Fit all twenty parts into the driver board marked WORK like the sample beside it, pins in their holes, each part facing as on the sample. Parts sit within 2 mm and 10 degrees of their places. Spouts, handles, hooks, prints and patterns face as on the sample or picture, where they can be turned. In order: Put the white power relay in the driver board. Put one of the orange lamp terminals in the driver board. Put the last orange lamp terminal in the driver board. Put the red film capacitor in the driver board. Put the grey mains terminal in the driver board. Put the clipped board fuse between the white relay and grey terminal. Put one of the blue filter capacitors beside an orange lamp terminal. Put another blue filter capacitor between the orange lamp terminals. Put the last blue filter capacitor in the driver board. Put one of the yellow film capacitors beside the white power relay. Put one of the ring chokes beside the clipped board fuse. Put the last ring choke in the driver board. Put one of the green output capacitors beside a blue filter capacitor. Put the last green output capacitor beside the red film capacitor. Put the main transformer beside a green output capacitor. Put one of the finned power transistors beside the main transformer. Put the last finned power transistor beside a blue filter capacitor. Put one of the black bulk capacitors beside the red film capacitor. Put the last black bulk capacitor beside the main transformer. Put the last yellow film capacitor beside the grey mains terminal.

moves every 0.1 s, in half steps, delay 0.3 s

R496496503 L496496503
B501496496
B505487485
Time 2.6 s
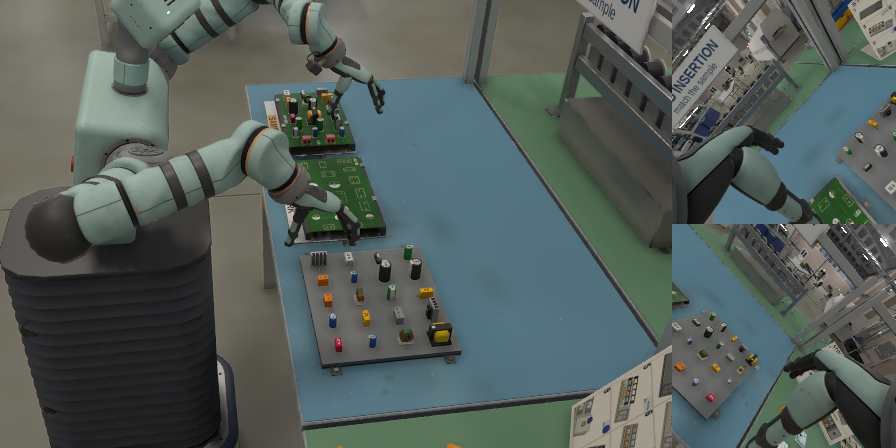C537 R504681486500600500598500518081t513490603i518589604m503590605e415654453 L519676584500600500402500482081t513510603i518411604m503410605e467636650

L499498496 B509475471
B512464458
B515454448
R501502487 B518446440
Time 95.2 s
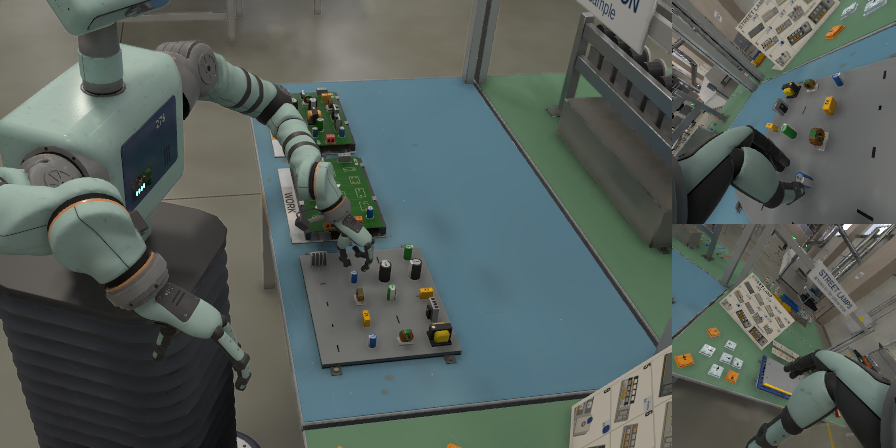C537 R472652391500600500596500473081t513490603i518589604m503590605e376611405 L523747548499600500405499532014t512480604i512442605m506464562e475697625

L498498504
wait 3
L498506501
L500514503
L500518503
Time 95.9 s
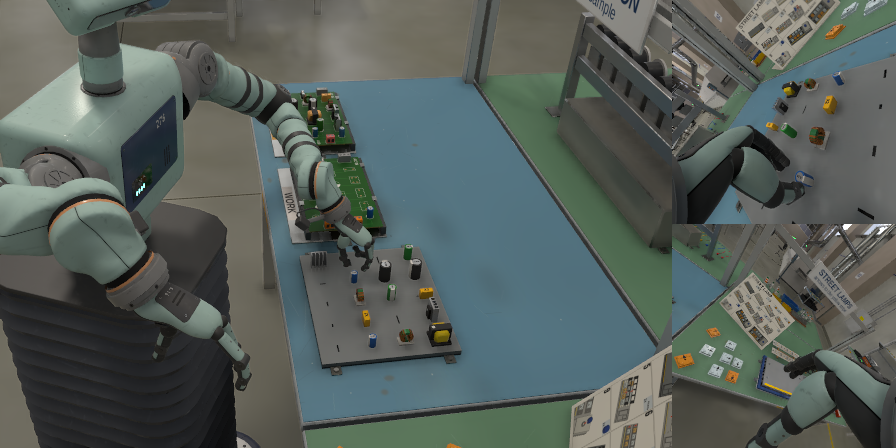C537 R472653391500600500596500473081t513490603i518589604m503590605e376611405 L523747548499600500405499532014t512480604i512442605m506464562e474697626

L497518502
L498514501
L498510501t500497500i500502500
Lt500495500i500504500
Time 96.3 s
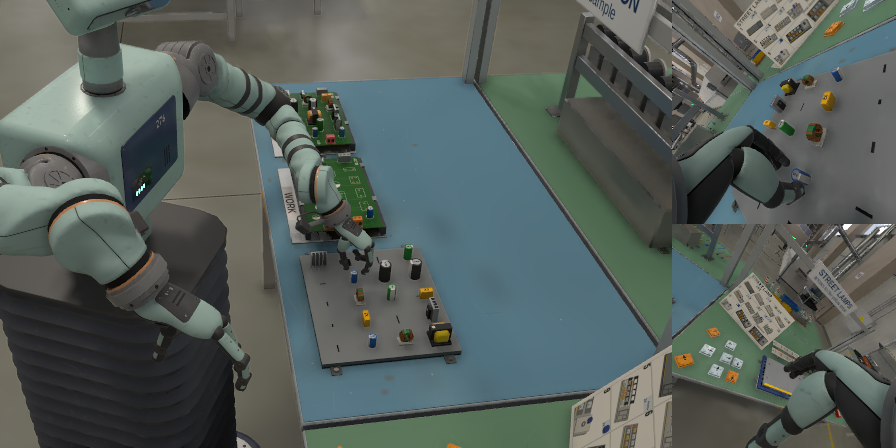C537 R472653391500600500596500473081t513490603i518589604m503590605e376611405 L523749548499600500405499532014t512480604i512442605m506464562e474698625

Li500504500
Lt500496500i500504500
Lt500496500i500504500
Lt500496500i500504500
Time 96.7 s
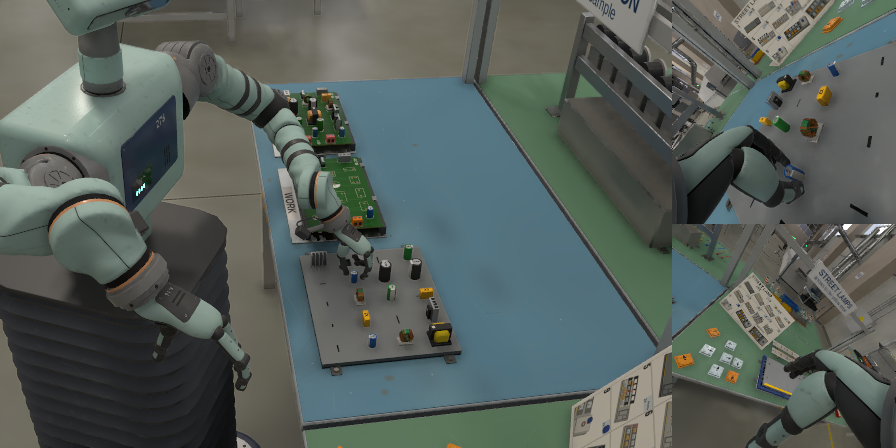C537 R472653391500600500596500473081t513490603i518589604m503590605e376611405 L523753548499600500405499532011t513478604i513444605m506464562e473699625

Lt500496500i501505500
Lt500499499i500502499
Lt501496498i501505498m500500499
Lt501495498m500500497
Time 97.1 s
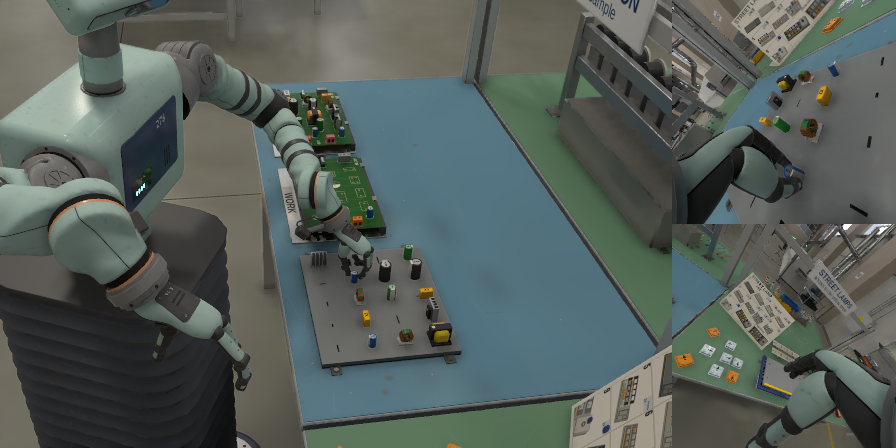C537 R472653391500600500596500473081t513490603i518589604m503590605e376611405 L523753548499600500405499532005t513473605i513448605m506464562e473699625

L498496501t501494499i501505499
L498482501t500494499m500500497
L498466504m500500497
L496448515i500506498
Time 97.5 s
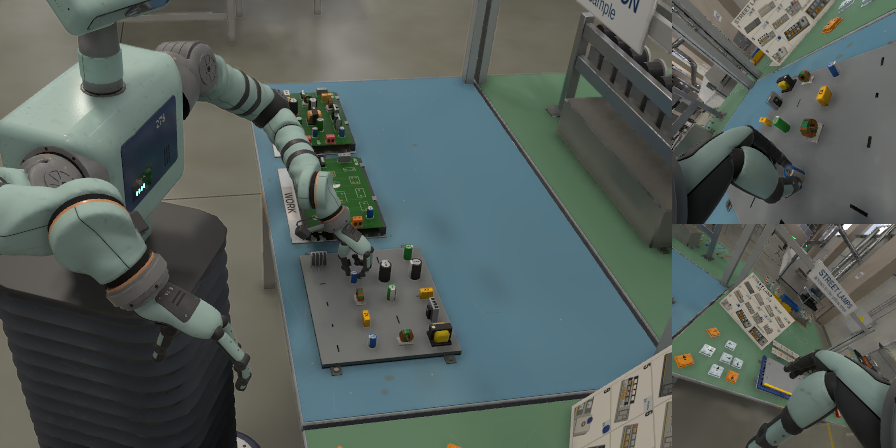C537 R472653391500600500596500473081t513490603i518589604m503590605e376611405 L523753548499600500405499532004t513473604i513449605m506464562e473699625

L495438534i501506498m500500498e505450536
L489448568502502499500m500499498
L483464600t501494498
L479480618500502500500
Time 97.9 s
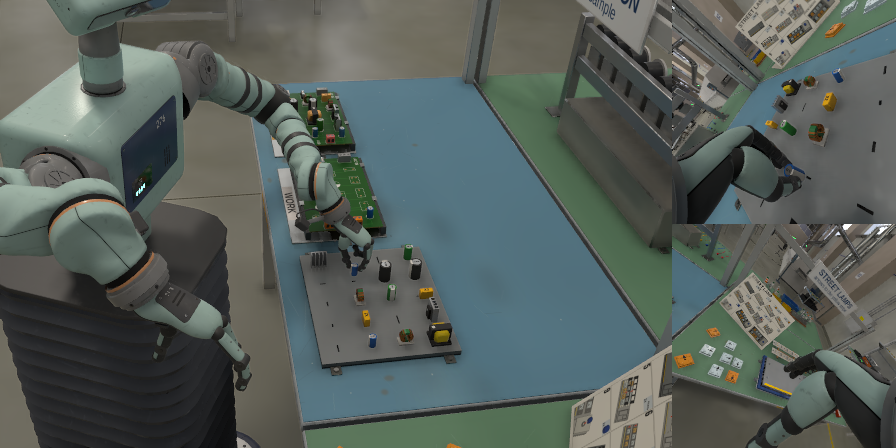C537 R472653391500600500596500473081t513490603i518589604m503590605e376611405 L522746550500600500405500532003t513472604i513449605m506464557e474696627

L478492621
L479500618500502500500
L481506612
L486514591
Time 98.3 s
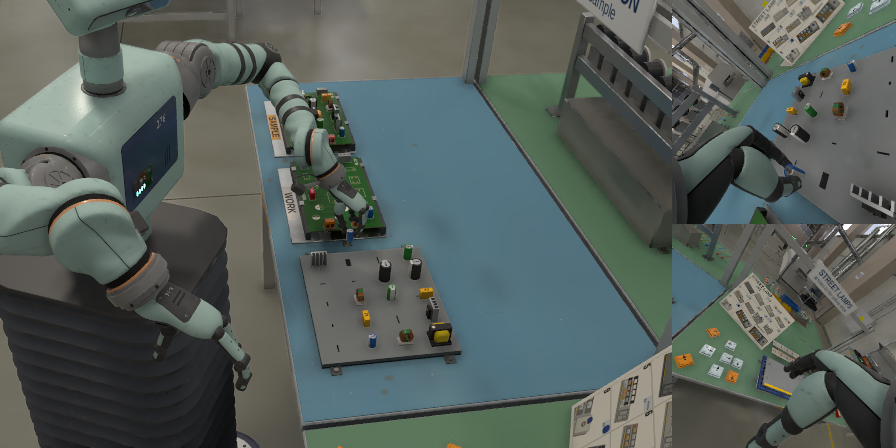C537 R472653391500600500596500473081t513490603i518589604m503590605e376611405 L520738566500600500406500533004t513472604i514449605m506463556e466675642

L488522567
L491524542500500500500
L497522520
L498512507
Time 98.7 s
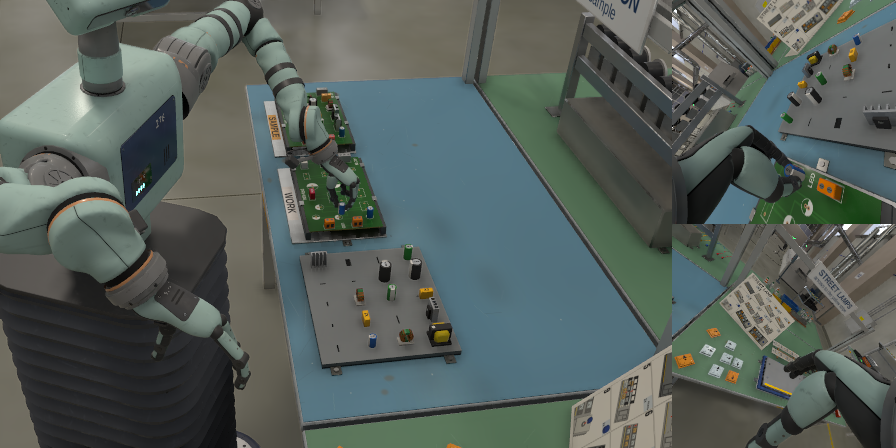C537 R472652391500600500596500473081t513490603i518589604m503590605e376611405 L516740593500600500406500534004t513472604i514449605m506463555e457653649

L498502501
hold
hold
hold
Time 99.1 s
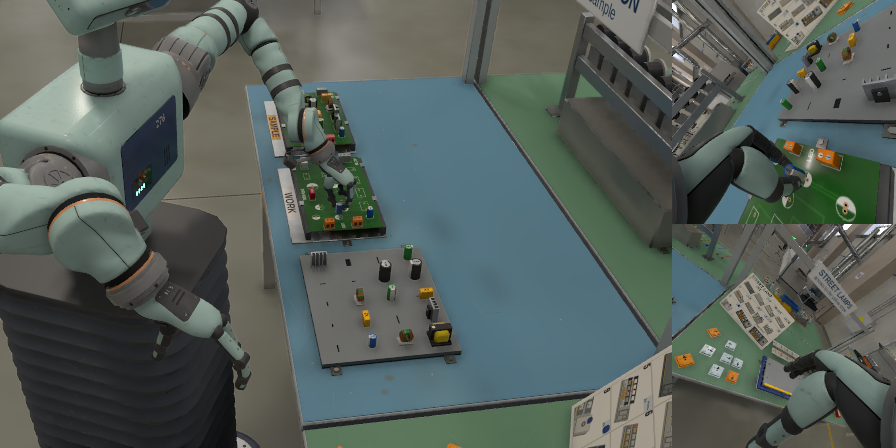C537 R472652391500600500596500473081t513490603i518589604m503590605e376611405 L515745599500600500406500535004t513472604i514449605m506463555e455654649

hold
hold
L499498498
hold
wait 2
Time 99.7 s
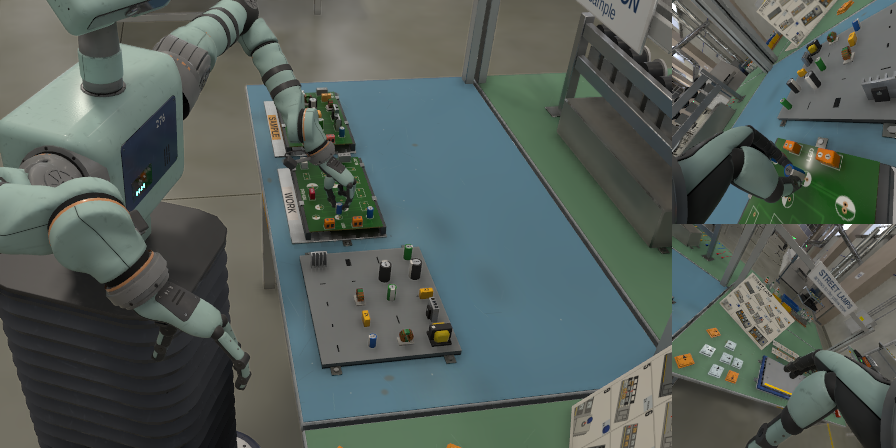C537 R472652391500600500596500473081t513490603i518589604m503590605e376611405 L515745599500600500406500534004t513472604i514449605m506463555e455654649

L498502501
L497506502500498500500
L497506502
L498504501
L500502500
